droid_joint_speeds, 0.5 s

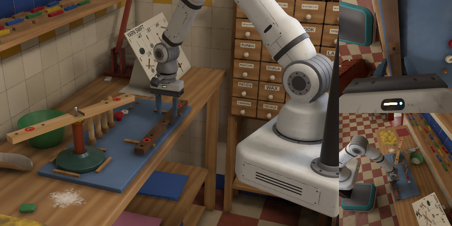R joints 2 41 109 0 30 70, 566 -17 864, 0 0 -100, 95 30 0, 49. Torso joints 543. Base. Camera -372 1139 1539, 57 -71 -41, -78 -62 -1

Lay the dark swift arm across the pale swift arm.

[0.00, 0.11, -0.02, 0.00, -0.10, 0.00, 0.56, 0.000, 0.000, 0.000, 0.000]
